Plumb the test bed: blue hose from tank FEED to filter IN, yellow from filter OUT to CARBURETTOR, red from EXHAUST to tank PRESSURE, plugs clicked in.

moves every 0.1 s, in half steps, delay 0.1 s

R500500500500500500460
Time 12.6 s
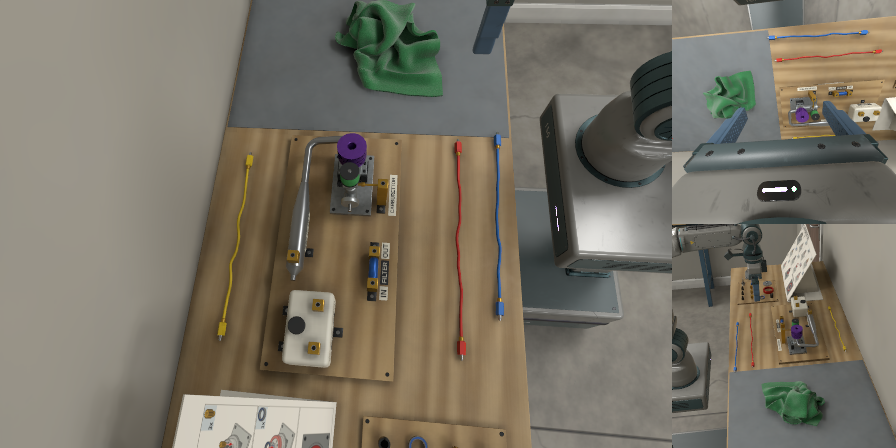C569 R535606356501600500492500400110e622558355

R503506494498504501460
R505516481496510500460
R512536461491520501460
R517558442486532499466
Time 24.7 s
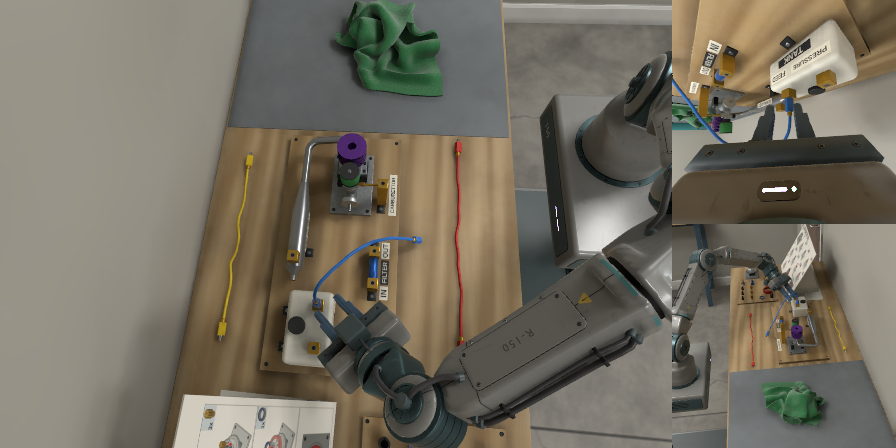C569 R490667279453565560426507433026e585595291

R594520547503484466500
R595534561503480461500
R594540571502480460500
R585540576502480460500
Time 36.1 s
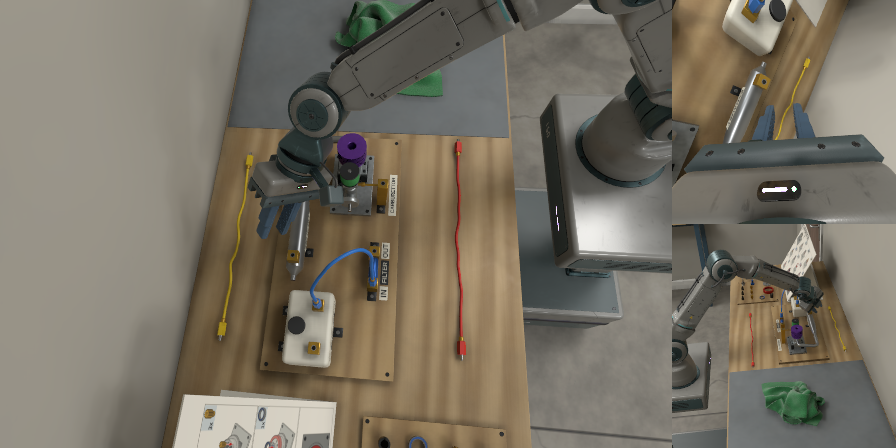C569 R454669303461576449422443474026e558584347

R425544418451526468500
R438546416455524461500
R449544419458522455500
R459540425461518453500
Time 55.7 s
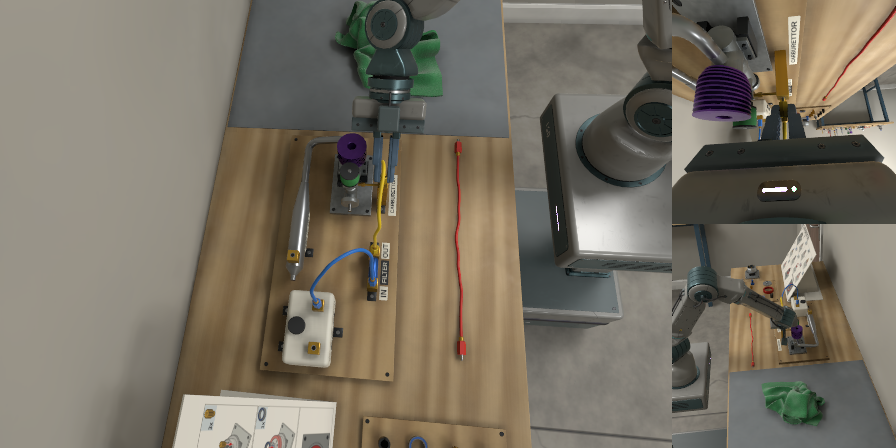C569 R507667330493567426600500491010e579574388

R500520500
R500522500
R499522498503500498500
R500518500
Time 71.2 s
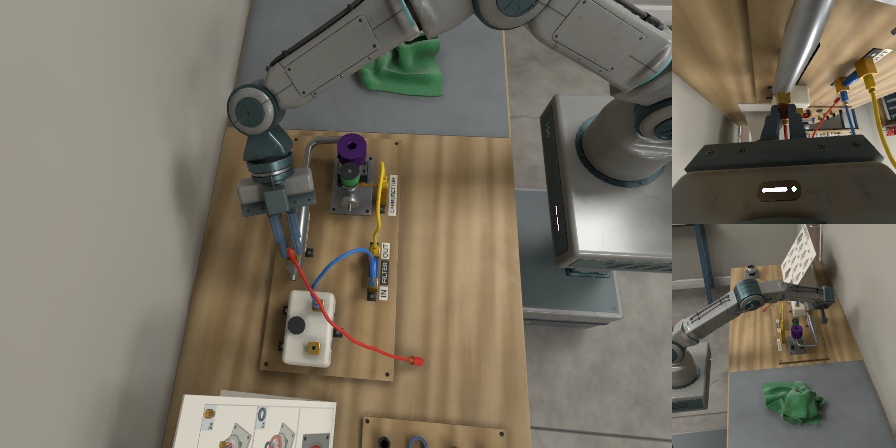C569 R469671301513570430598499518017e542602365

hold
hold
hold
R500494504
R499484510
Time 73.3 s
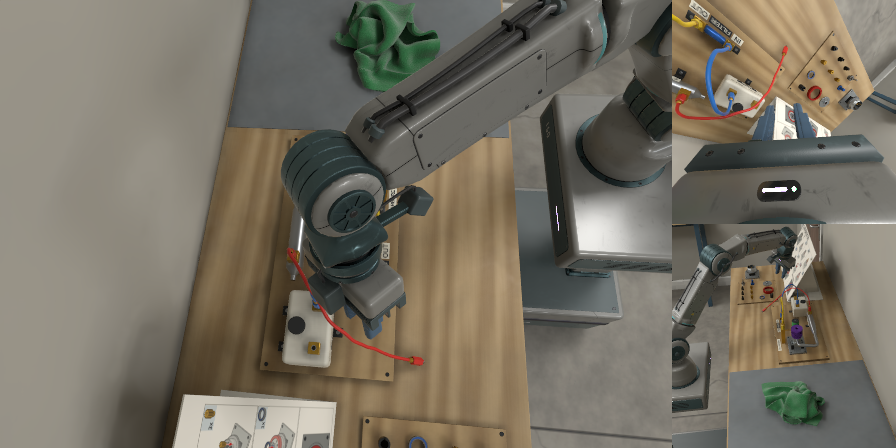C569 R503646266510595470552469421026e569578332

R558606476515540489500
R550612483511538491500
R543612487508534493500
R538608490507530496500
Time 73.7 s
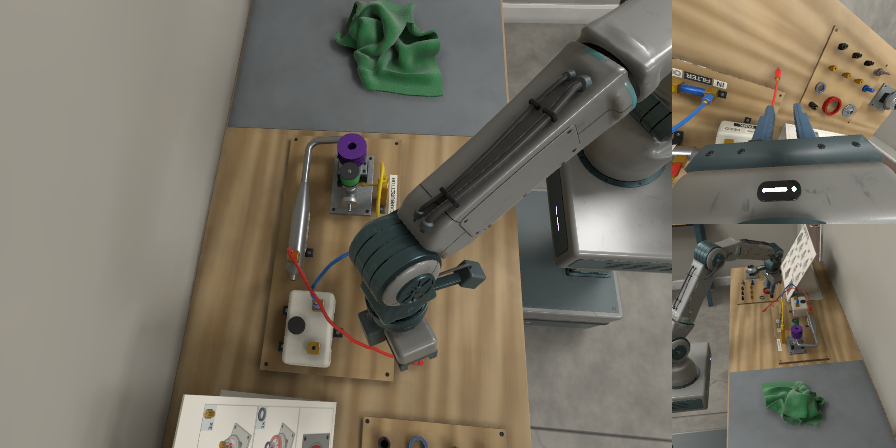C569 R512667262508596474530473409026e573577326

R527596491503526498500
R520578491502520499500
R511554496502512499500
R505534497500506500500
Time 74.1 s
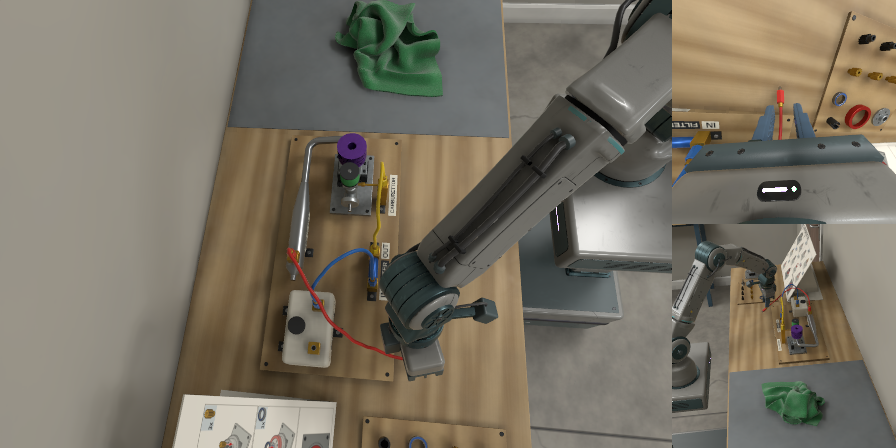C569 R517684260506597476516475404026e571580322

R502516499
hold
hold
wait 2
R500500500503502501500
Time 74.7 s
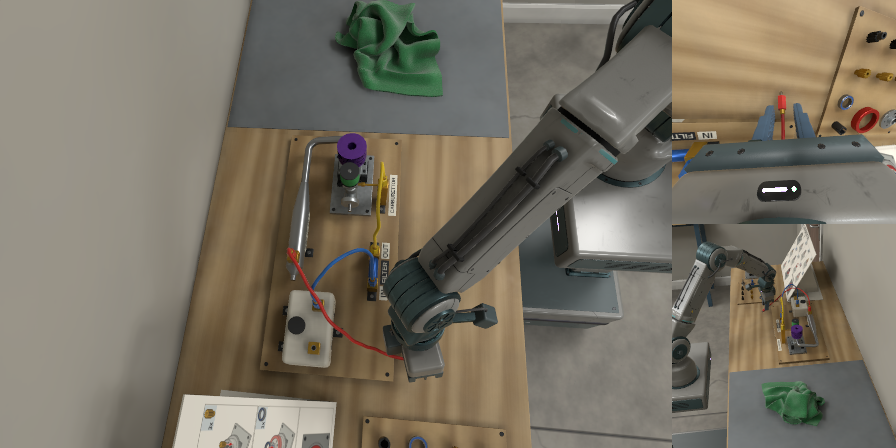C569 R517686260505597475515475404026e571581321

R500504500507506500500
R499510498513512499500
R499512498515514498500
R499512498517516497500
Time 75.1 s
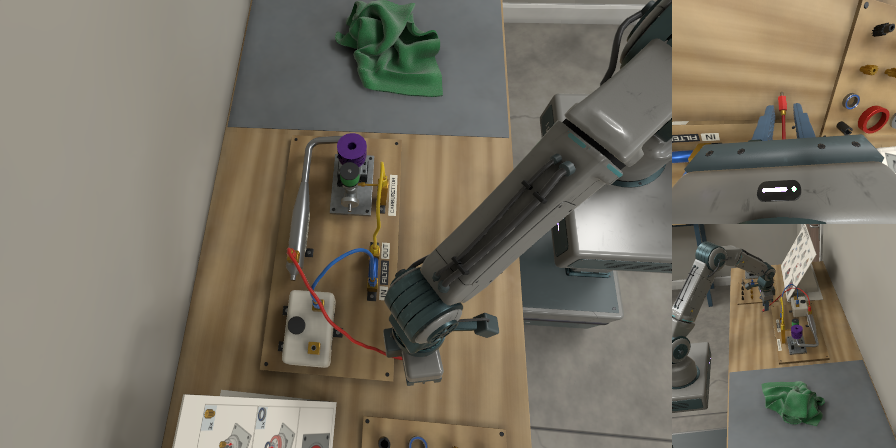C569 R517688260504599484506484402026e572582317

R500512500517516497500
R500512500518516499500
R498510501518516499500
R498512504516514500500
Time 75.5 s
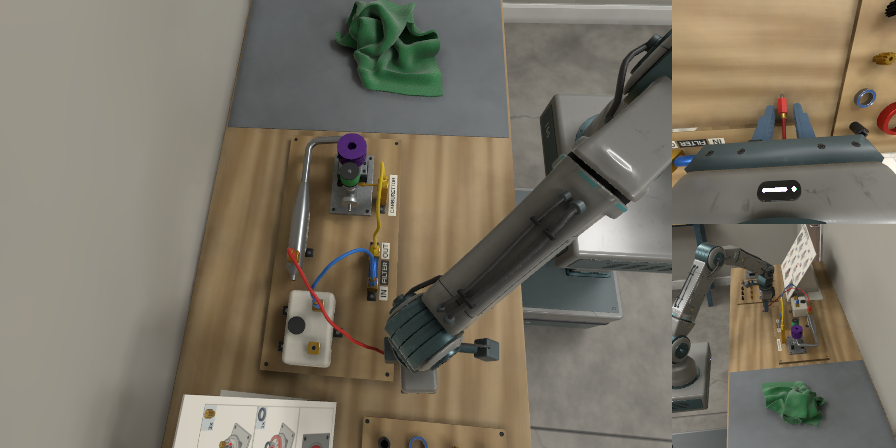C569 R517690260504600495496495400026e573586310

R498512504511510498500
R498512501
R496510500
R496510500500500500500
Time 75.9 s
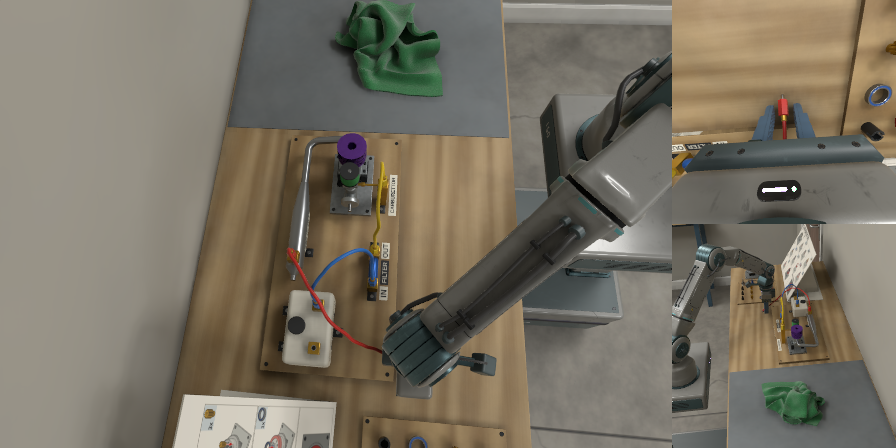C569 R516692260505600500491500400026e572588307

R497510502
R500500500
hold
hold
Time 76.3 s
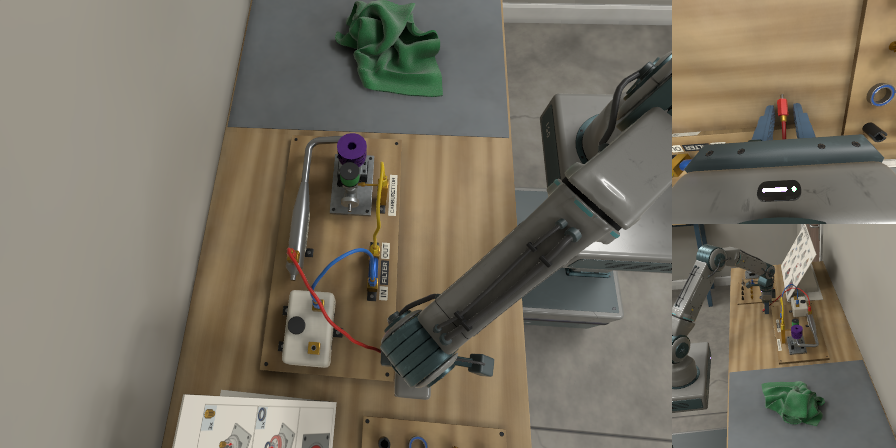C569 R516693260505600500491501400026e572589307

R501500502
hold
hold
R500500500500500500473
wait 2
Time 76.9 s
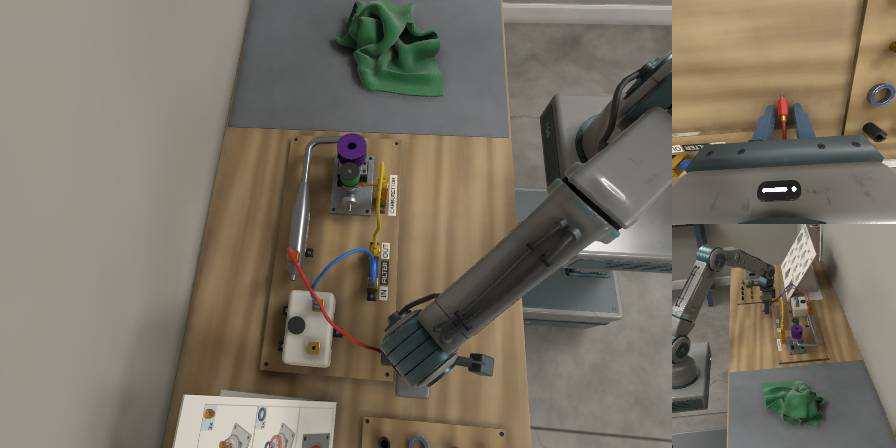C569 R516693260505600500491500400011e572589307

hold
hold
R497494502
R494482501501502502500
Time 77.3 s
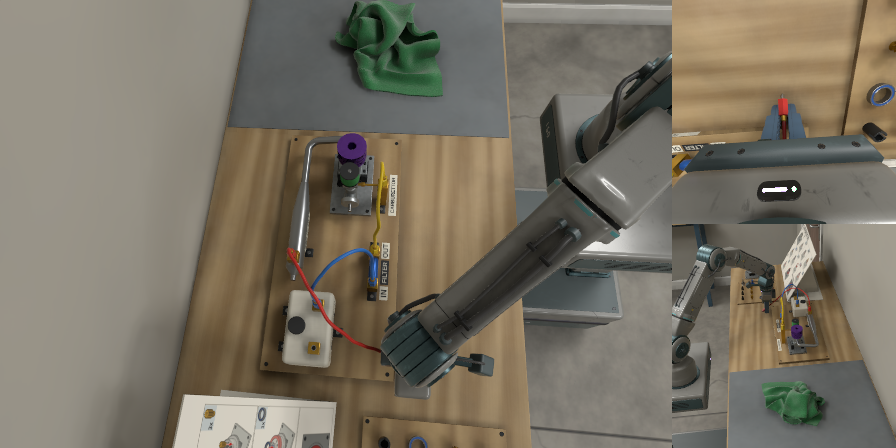C569 R516693260505600500491500400010e572589307

R475462501505504509500
R452444500508504518500
R426432504512508532500
R407426510515514547500
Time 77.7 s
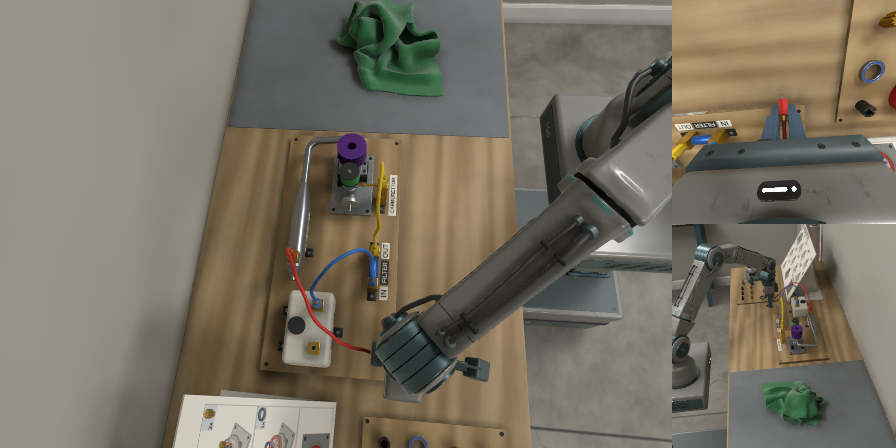C569 R506682261492600506487505401010e575587306

R394428513515518558500
R392434516515520565500
R399448517511518563500
R412464516508514558500
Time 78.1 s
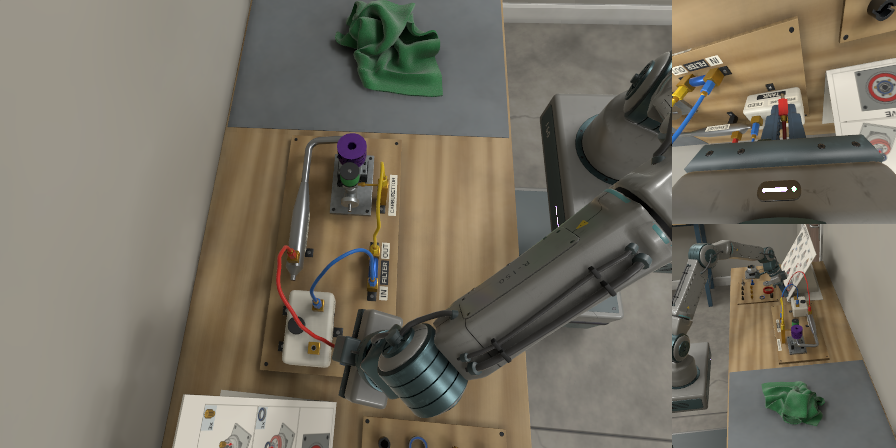C569 R482667264449584520470505405010e582589298

R435482512504510544500
R461496509503506529500
R482500506502504515500
hold
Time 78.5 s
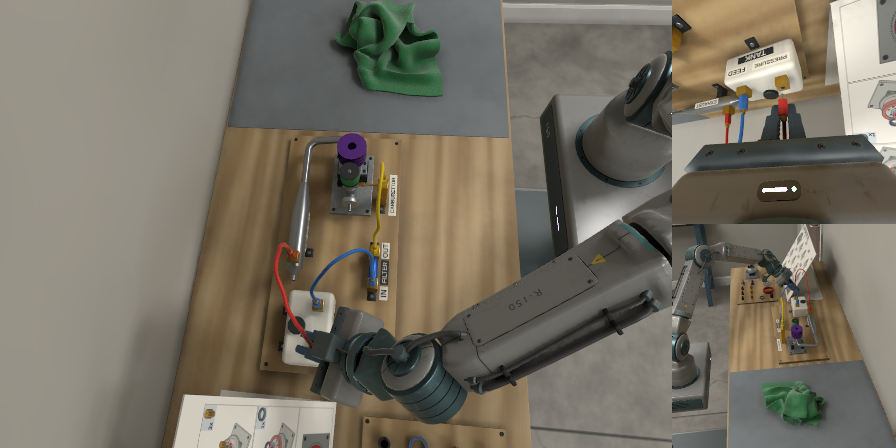C569 R474666266436573524465501406010e585594292

hold
R500500500
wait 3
R498504501
R496510500498498501500
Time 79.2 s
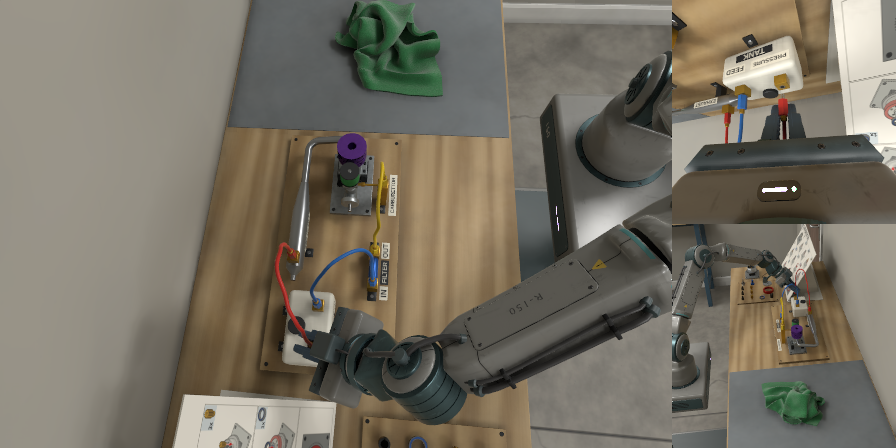C569 R474666266435572524465501406010e585594292

R496518500
R498522501
R500524500
R500524500
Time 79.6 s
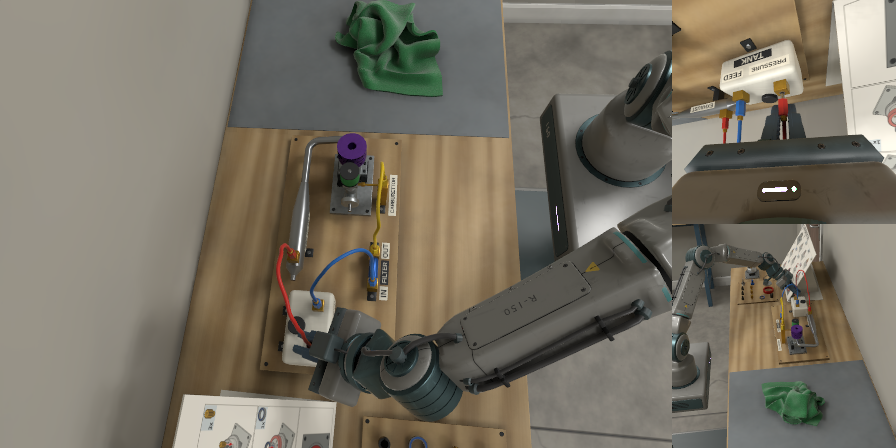C569 R474669266435572523466500406010e584595291

R500528500
R500532500501500497500
R500536500
R500538500
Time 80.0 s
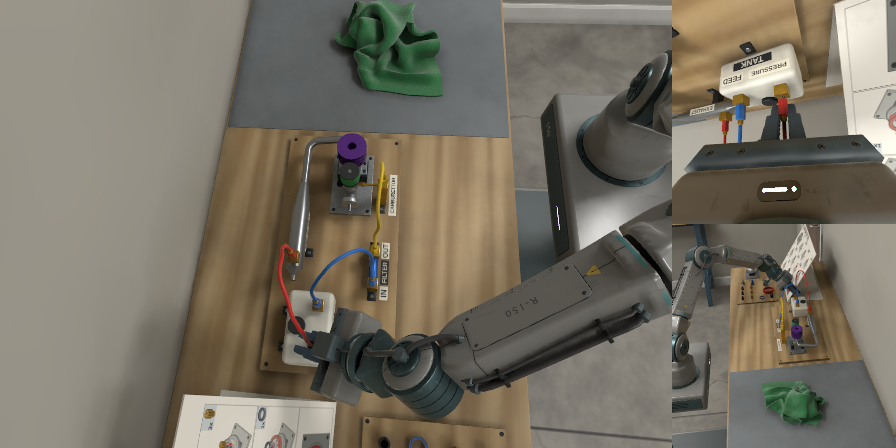C569 R474670266434571523466499406010e584596290

R500540500
R500542500
hold
R500536500
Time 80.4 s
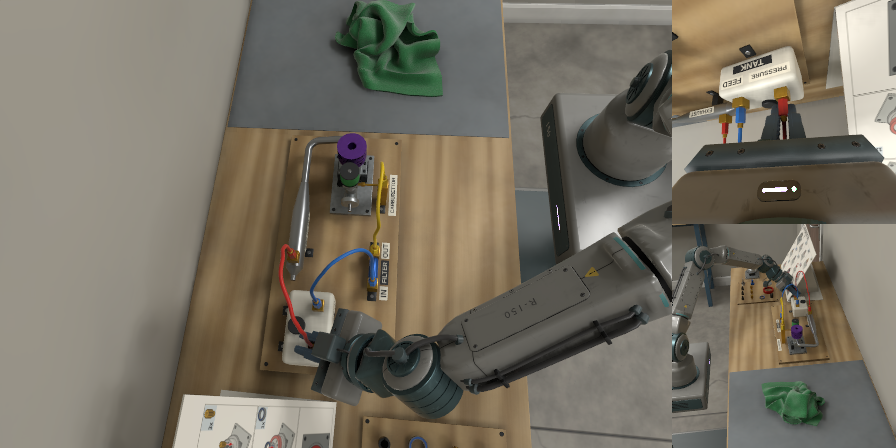C569 R474671266434571523466499406010e584596290

R498538501
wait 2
R498528501
R498516501
R498508501
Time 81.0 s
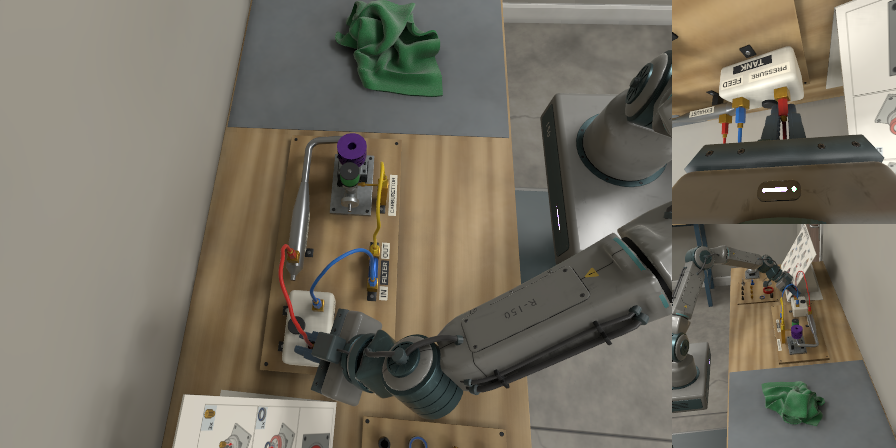C569 R474671266434572523466499406010e584596290

R498502501
R498500501
hold
hold
R500498500
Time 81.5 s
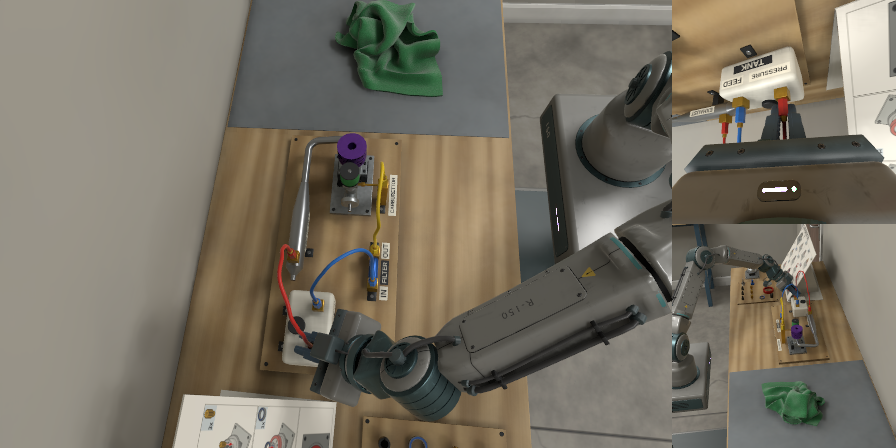C569 R474671266435572524466500406010e584596290

R500494500
hold
hold
R501498502500500500500
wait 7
R501500502500500500516
hold
